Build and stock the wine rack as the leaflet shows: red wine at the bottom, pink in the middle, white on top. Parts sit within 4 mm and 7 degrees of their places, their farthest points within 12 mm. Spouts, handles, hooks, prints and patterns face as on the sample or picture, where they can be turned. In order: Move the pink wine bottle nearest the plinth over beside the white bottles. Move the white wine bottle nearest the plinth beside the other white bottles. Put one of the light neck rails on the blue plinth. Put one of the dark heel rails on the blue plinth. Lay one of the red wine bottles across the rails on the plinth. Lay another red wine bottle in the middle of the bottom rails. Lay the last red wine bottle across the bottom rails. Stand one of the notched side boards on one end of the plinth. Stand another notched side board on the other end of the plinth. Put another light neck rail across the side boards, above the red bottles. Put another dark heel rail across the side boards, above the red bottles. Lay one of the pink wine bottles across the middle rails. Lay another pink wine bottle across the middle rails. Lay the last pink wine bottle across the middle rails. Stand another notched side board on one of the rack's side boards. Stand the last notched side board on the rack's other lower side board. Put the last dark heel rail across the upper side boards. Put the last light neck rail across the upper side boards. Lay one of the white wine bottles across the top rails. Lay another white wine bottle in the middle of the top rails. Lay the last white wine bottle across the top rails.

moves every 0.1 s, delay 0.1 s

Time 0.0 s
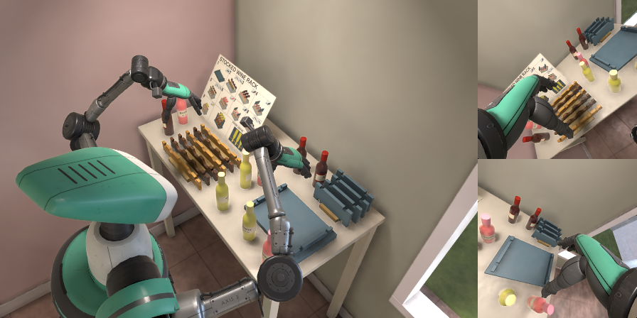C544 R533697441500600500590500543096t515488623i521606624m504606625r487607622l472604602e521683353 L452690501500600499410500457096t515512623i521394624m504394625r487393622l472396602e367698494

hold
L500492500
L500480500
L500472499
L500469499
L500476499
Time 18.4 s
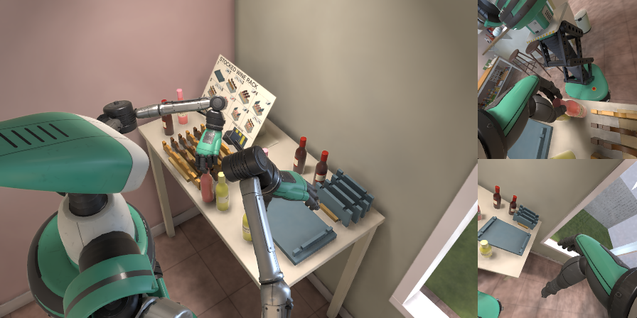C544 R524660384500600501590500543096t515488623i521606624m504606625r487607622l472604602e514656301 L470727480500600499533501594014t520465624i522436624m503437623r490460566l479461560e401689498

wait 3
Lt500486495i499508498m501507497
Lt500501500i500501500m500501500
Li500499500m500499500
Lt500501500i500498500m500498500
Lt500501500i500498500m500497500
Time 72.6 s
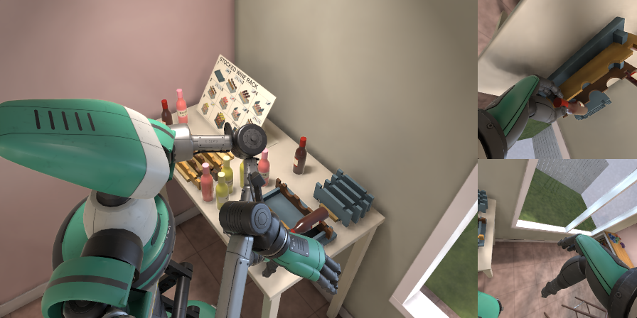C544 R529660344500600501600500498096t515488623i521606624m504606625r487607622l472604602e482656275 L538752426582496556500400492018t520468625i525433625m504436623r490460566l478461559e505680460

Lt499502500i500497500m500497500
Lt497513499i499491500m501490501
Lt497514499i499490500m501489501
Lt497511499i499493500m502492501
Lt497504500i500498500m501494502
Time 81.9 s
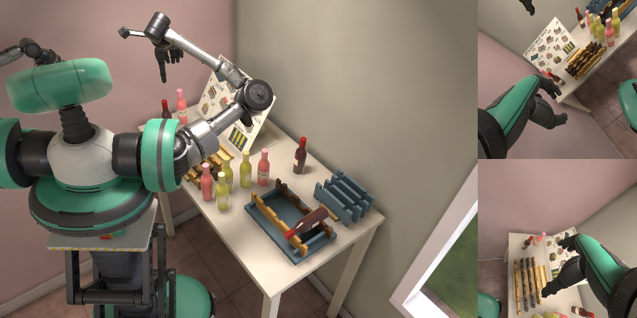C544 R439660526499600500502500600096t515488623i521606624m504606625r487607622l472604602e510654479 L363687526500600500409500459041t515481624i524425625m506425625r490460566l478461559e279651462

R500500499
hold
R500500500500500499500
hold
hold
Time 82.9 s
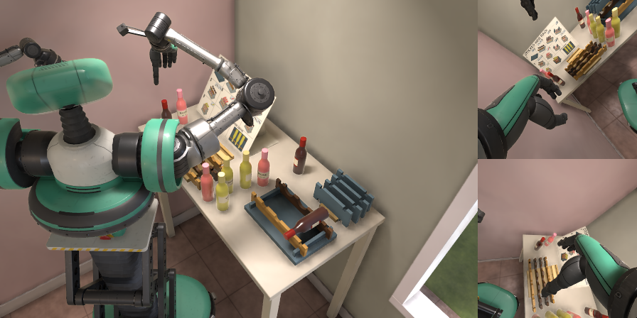C544 R425661520472595484492514599096t515488623i521606624m504606625r487607622l472604602e510655479 L363687526500600500409500459041t515481624i524425625m506425625r490460566l478461559e279651462

R450488472479492537500
R455478470477493538500e498523506
R460470470476494538500
R467461471474495537500
R474454473472495536500
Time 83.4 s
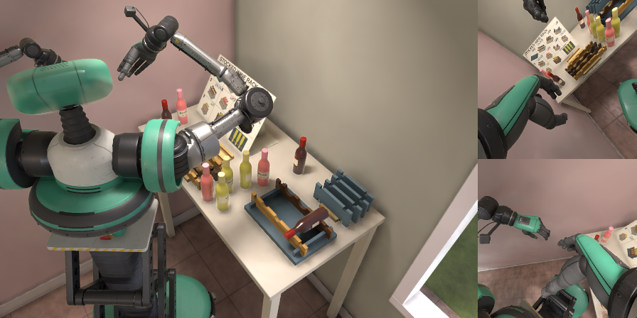C544 R403645504428546448464540585096t515488623i521606624m504606625r487607622l472604602e509665482 L363687526500600500409500459041t515481624i524425625m506425625r490460566l478461559e279651462

R482448477470495535500
R490444482469495535500
R499440488467495534500
R507439494465495533500
R514439500464494532500e494520502
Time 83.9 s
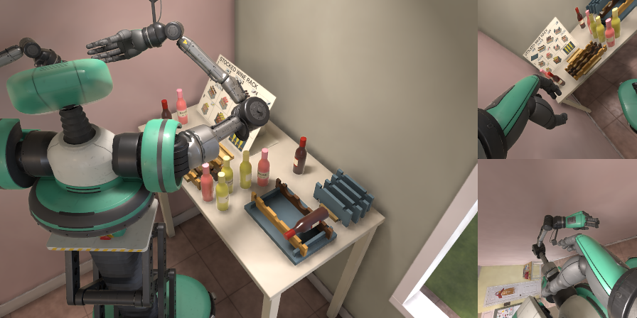C544 R400617497426476437435549558096t515488623i521606624m504606625r487607622l472604602e507675484 L363687526500600500409500459041t515481624i524425625m506425625r490460566l478461559e279651462

R521441506464493531500e492519503
R527445513464492529500e492520503
R531452520465491528500e490521504
R535458528466492527500e489521504
R538464534466493527500e489520503
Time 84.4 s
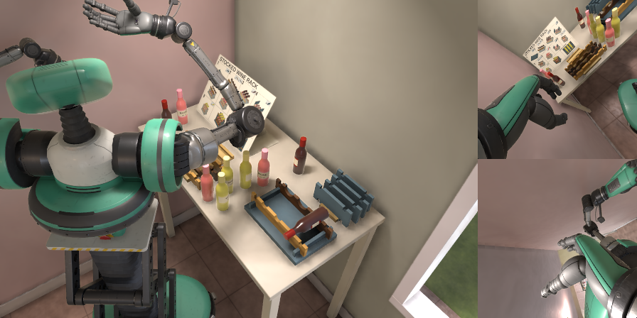C544 R415588506461415465408533520096t515488623i521606624m504606625r487607622l472604602e503684485 L363687526500600500409500459041t515481624i524425625m506425625r490460566l478461559e279651462

R540471540466494526500
R541478545466495525500
R541488549466496524500
R540496552466496523500
R537505553466497522500
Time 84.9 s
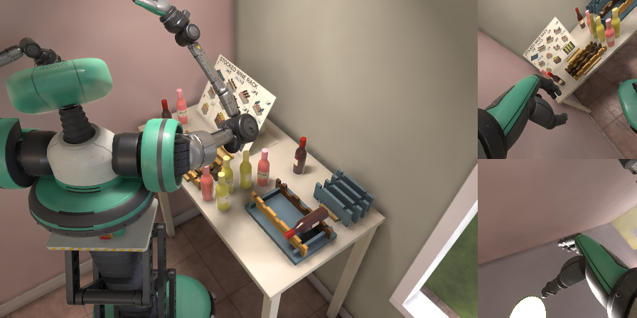C544 R436579531503402521400498502096t515488623i521606624m504606625r487607622l472604602e499692486 L363687526500600500409500459041t515481624i524425625m506425625r490460566l478461559e279651462

R535514554465497521500
R531523552465498519500
R528529550466497517500
R524537546466497515500
R520543543466497514500
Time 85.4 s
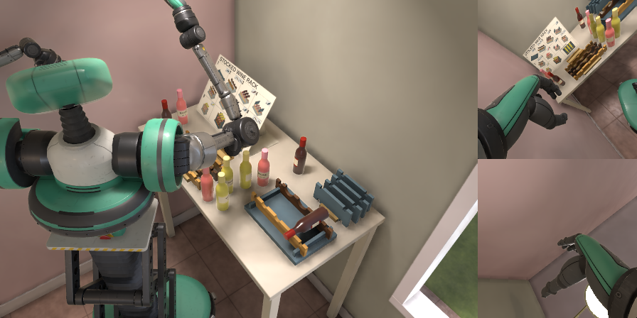C544 R452592559527436572405469508096t515488623i521606624m504606625r487607622l472604602e502692483 L363687526500600500409500459041t515481624i524425625m506425625r490460566l478461559e279651462

R516548538465498513500e511495492
R514552533465498512500e510494493
R512556527465498512500
R511558522466498512500
R509560515465499513500
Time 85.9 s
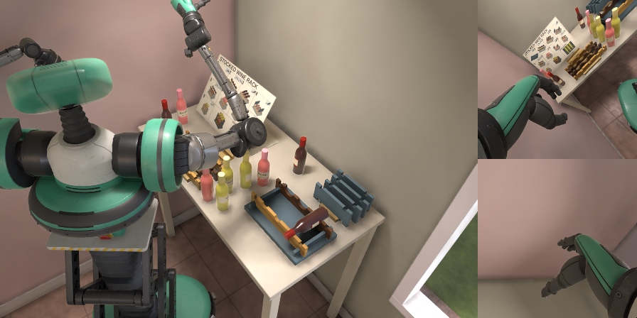C544 R460622576532495595413460527096t515488623i521606624m504606625r487607622l472604602e507690479 L363687526500600500409500459041t515481624i524425625m506425625r490460566l478461559e279651462

R509561508464500514500
R506562501463500515500
R503562494462500516500
R499560486462500517500
R497557480462500517500
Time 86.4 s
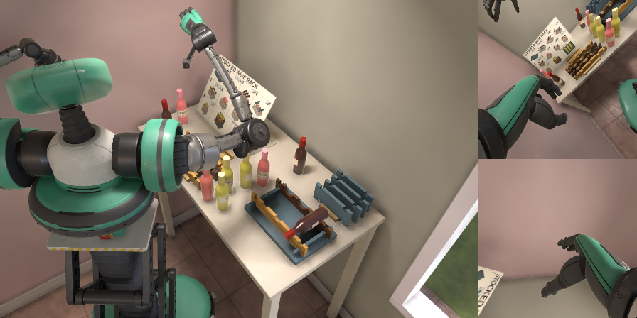C544 R462656575524560576423464553096t515488623i521606624m504606625r487607622l472604602e508690477 L363687526500600500409500459041t515481624i524425625m506425625r490460566l478461559e279651462

R496553473461501516500
R494549466461501514500
R493543460461500513500
R494537458462499511500
R496526464469499508500
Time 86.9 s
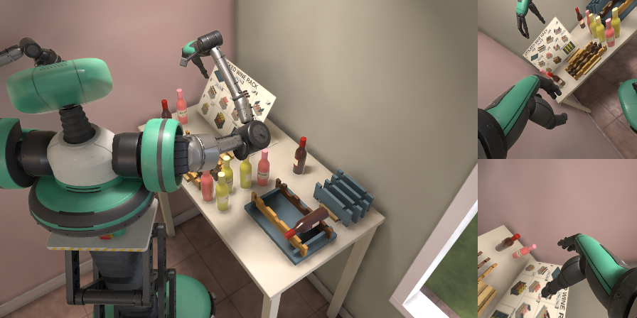C544 R458682555504598520430489570096t515488623i521606624m504606625r487607622l472604602e509691476 L363687526500600500409500459041t515481624i524425625m506425625r490460566l478461559e279651462

R497516475479500505500
R498507487489500502500
hold
hold
hold
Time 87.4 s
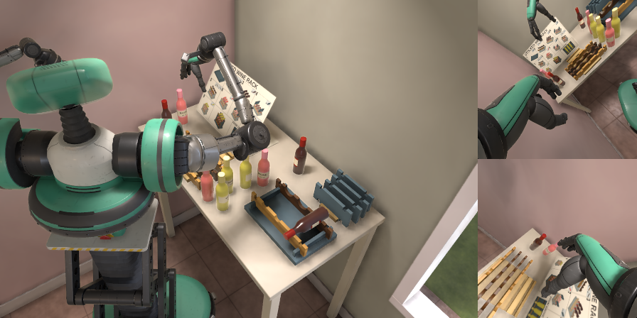C544 R457686547500600500430500571096t515488623i521606624m504606625r487607622l472604602e508691477 L363687526500600500409500459041t515481624i524425625m506425625r490460566l478461559e279651462

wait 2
Rr500499500
Ri501500500m501500500r500480501l501492504
Ri502500500r501448487l503463506
Rm502500500r502436457l507439486
Ri502500500r502456447l507444457
Rr502484459l505472452
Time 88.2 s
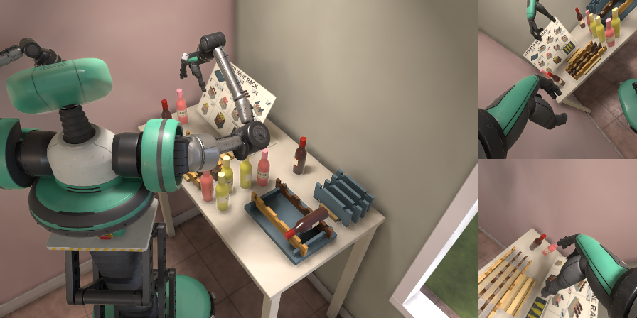C544 R457686547500600500430500571096t515488623i523606624m506606625r489541585l478544591e508691477 L363687526500600500409500459041t515481624i524425625m506425625r490460566l478461559e279651462

Rr501498485l501496470
Rr500500498l500501493
R500500500t500502501i500494501m500497500r500500497l500500497
R496503502500498500500t500508501i500489501m500492500l500500498
R491508506500495500500t500511501i500486501m500488500
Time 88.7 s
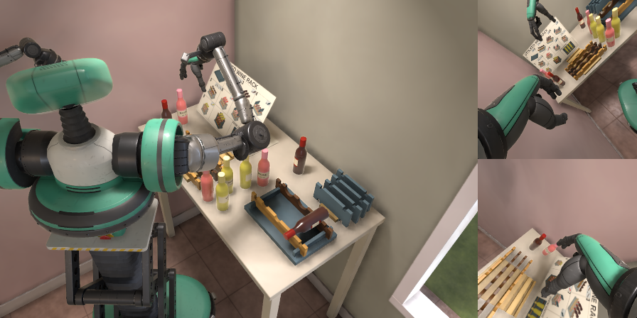C544 R456687548500600500429500570091t515493624i524597626m506601625r490540567l479539560e508691477 L363687526500600500409500459041t515481624i524425625m506425625r490460566l478461559e279651462

R483514512500490500500t500512501i500488500m500488500
R477520517500486500500t500512500i500489500m500488500
R471525521500483500500t500512500i500489500m500488500
R469527523501481500500t500512500i500489500m500488500
R467527523501481500500t500512500i500496500m500488500
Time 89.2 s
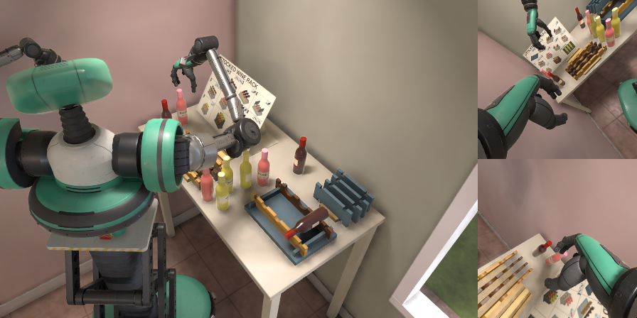C544 R443699557500600500412500548055t515511624i524579626m506582625r490540566l479539559e499694485 L363687526500600500409500459041t515481624i524425625m506425625r490460566l478461559e279651462

R467528523501481500500t500509500i500495500m500495500
R467528523501481500500t500503500m500495500
R468527523501481500500t500502500
R470526521501482500500t500506499i500496499m500495499r500500499
R473523519501484500500t500501500i500499500m500499500
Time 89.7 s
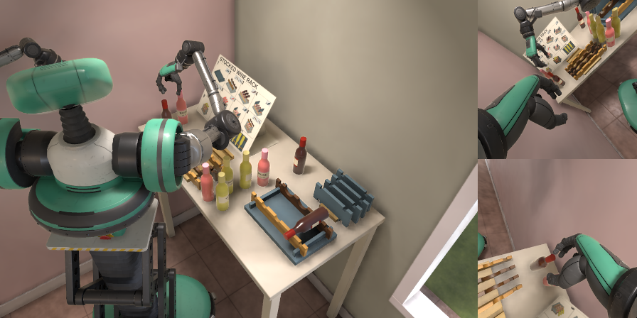C544 R427713569500600500401500517040t515519624i524575625m506575625r490540566l479539559e482694495 L363687526500600500409500459041t515481624i524425625m506425625r490460566l478461559e279651462

R480517514501488500500t500506499i500496499m500497499
R487510509500492500500t500498500i500501500m500501500
R494505504i500501500
hold
R500500499501500500500
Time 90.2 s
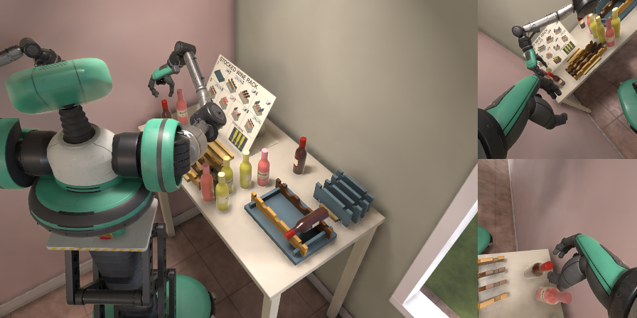C544 R422717572500600500400500507041t515519624i524575625m506575625r490540566l479539559e473691499 L363687526500600500409500459041t515481624i524425625m506425625r490460566l478461559e279651462

hold
hold
R501505501500502500500t500502500i500498500m500498500
R502511501499504500500t500504500m500499500
R502519501499505500500t501515498i499493499m500494499r500501498l500500498
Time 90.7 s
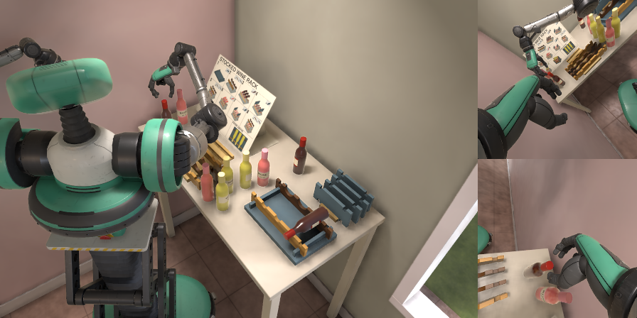C544 R422720572500600500401500510038t515521624i524573625m506574625r490540566l479539559e474693498 L363687526500600500409500459041t515481624i524425625m506425625r490460566l478461559e279651462

R501522501499504500500t500503500i500498500m500498500r500500501l501500500
R501520501t501511498i499494499m500494499r500500499l500500499
R500513500500501500500t499495501i500501501m500500501r500500501l500500501
R500507500
Rr500500501
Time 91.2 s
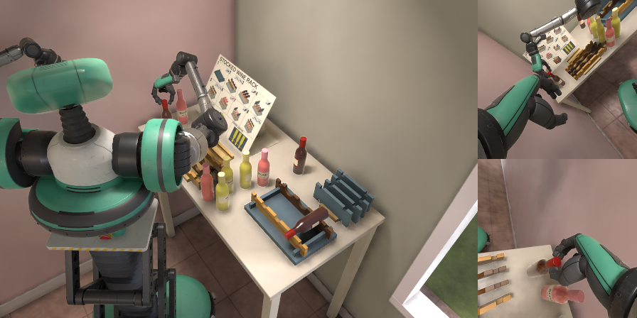C544 R423727573500600499401500513031t515524624i523571626m506570625r490540565l478539559e474696497 L363687526500600500409500459041t515481624i524425625m506425625r490460566l478461559e279651462

hold
R500499499
Rt500499500
hold
Rt501508500i498494500m498493500
Rt502520498i499489498m498487496
Rt503524495i499485496m499486494
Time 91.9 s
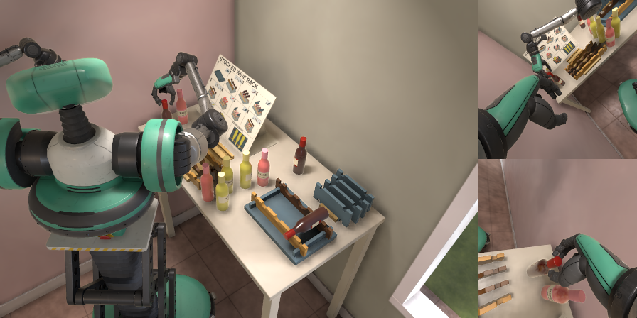C544 R423727572500600499401500513021t516530624i522566625m504565625r490540566l478539559e474696497 L363687526500600500409500459041t515481624i524425625m506425625r490460566l478461559e279651462

Rt504525493i499486495m500486493
Rt504530488i499486495m501487493
Rt503531487i498486495m501487493
hold
hold
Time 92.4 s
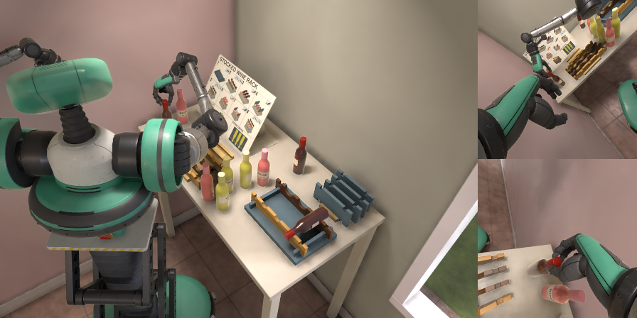C544 R423727572500600499401500513014t518534624i522565625m504562623r490540566l478539559e474696497 L363687526500600500409500459041t515481624i524425625m506425625r490460566l478461559e279651462

Rt501529488m501486493
hold
hold
R500496500
R500490500500500499500
R499478500500499496500
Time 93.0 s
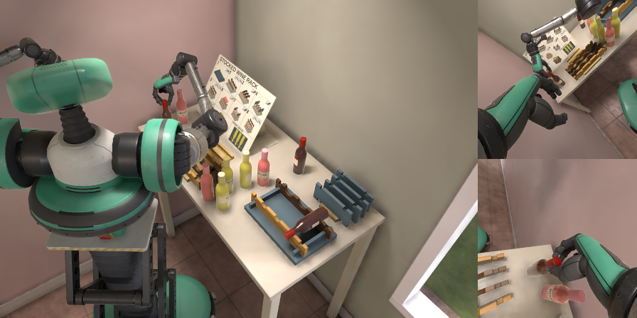C544 R423726572500600499401500513015t518534624i522565625m504562623r490540566l478539559e474696497 L363687526500600500409500459041t515481624i524425625m506425625r490460566l478461559e279651462

R498468499500498492500
R497458498501496483500
R498453496502495476500
R504450493505493470500
R512451489507491468500
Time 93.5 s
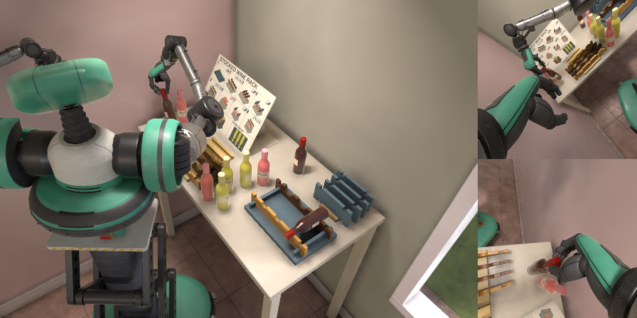C544 R424706571532595504405531507015t518534624i522565625m504562623r490540566l478539559e468680503 L363687526500600500409500459041t515481624i524425625m506425625r490460566l478461559e279651462

R521454484509490468500e506464503
R529461480510490469500e521465498
R537473477510490468500e534466491
R542485474508489468500e538468487
R543500472504489468500e537472484
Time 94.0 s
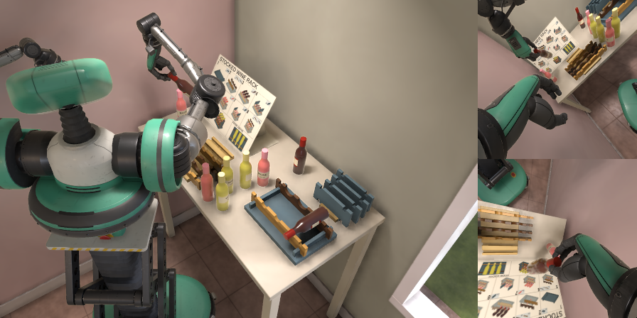C544 R439688564571566525432573502015t518534625i522565625m504562623r490540566l478539559e479663501 L363687526500600500409500459041t515481624i524425625m506425625r490460566l478461559e279651462

R540512473501490470500e530476485
R531516479499492476500e520480487
R520514485497494484500e511487492
R510508492498497492500e505493496
hold
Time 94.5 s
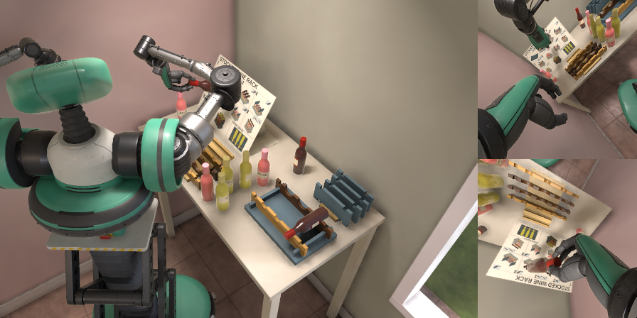C544 R455691554586533538467594495015t518534625i522565625m504562623r490540566l478539559e489655496 L363687526500600500409500459041t515481624i524425625m506425625r490460566l478461559e279651462

hold
hold
hold
B496497497
B488493491
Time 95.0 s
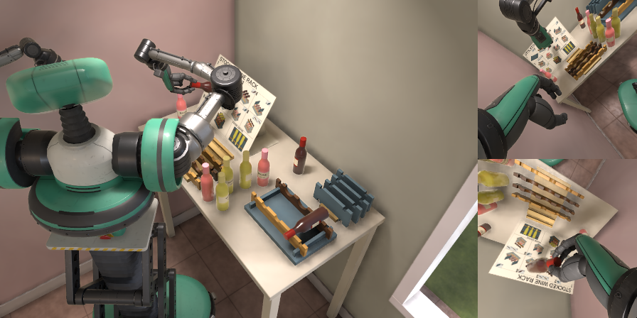C544 R455692554587532538467594494015t518534625i522565625m504562623r490540566l478539559e490655495 L363687526500600500409500459041t515481624i524425625m506425625r490460566l478461559e280651462

B479488484
B470484478
B463480472
B456476468
B451474464
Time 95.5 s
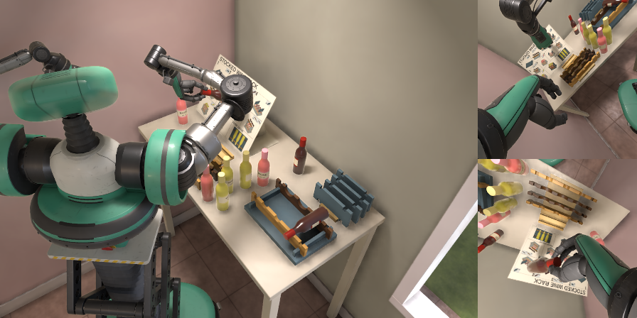C544 R474692532590532531467594497015t518534625i522565625m504562623r490540566l478539559e503655471 L380687513500600500406500467041t515481624i524425625m506425625r490460566l478461559e291651456

B448472461
B446472459
B446471460
B447472461
B450473463
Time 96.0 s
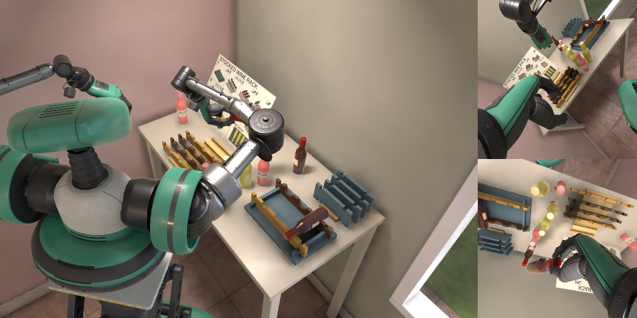C544 R499692497593532519467594501015t518534625i522565625m504562623r490540566l478539559e522655429 L403687489500600500402500479041t515481624i524425625m506425625r490460566l478461559e309651443

R499499501500500499500 B454475465
B460478470
R498500502 B467482475
B475487481
B483491487
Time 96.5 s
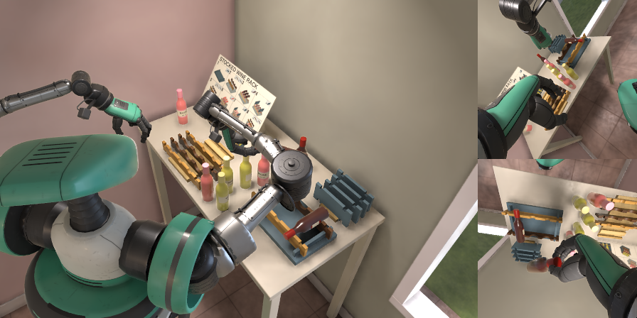C544 R518692462594532509467594505015t518534625i522565625m504562623r490540566l478539559e531655397 L421687465500600501400500490041t515481624i524425625m506425625r490460566l478461559e321651432

hold
hold
hold
hold
hold
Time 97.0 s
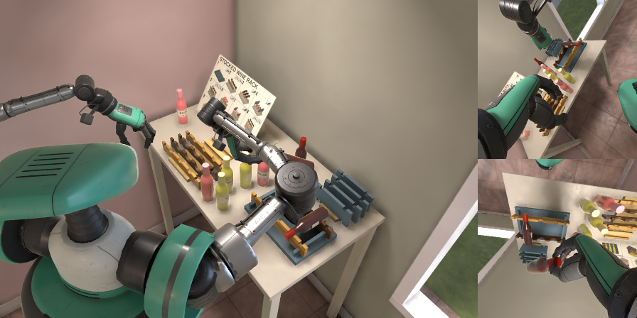C544 R518692460594532507467594505015t518534625i522565625m504562623r490540566l478539559e531655394 L422687465500600500400500491041t515481624i524425625m506425625r490460566l478461559e322651431

hold
hold
hold
hold
R502507497497497495500e499496500
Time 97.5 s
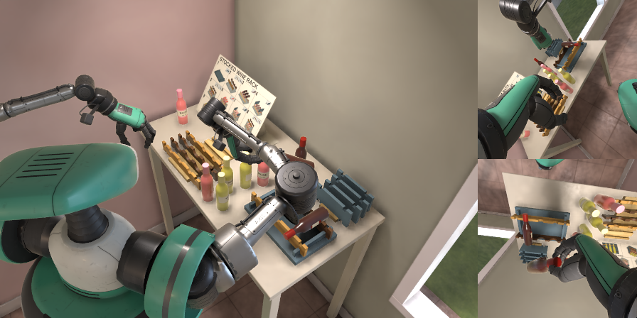C544 R518692460594532508467594506015t518534625i522565625m504562623r490540566l478539559e531655394 L422687464500600500400500491041t515481624i524425625m506425625r490460566l478461559e322651431

R506517491493494490500e500493498
R510532483488490484500e498490499
R513545476483486479500e496489501
R514556472479483476500e495501506
R513560471478482476500e493515512
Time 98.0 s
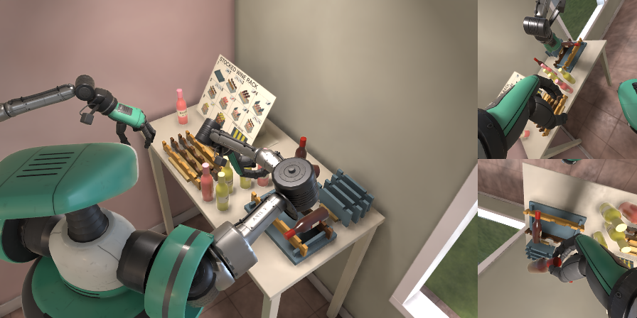C544 R524709452597507522497598479015t518534625i522565625m504562623r490540566l478539559e530652395 L422687464500600500400500491041t515481624i524425625m506425625r490460566l478461559e322651431

R510563472478482477500e490524516
R507559475479482478500
R504547481484485483500e489529514
R502530488489490489500e496522506
R501515494495495495500e499512502
